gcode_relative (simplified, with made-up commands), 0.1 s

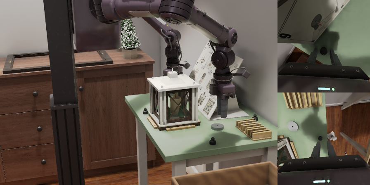R 455 -337 132, 0 0 -100, 2 -100 0, 22. L 466 324 19, 0 0 -100, -82 -58 1, 40. Base. Camera -124 -1646 682, 19 93 -31, 98 -21 -4

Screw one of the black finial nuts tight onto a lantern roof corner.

T2 G91 G1 X0.0 Y-0.3 Z-0.4
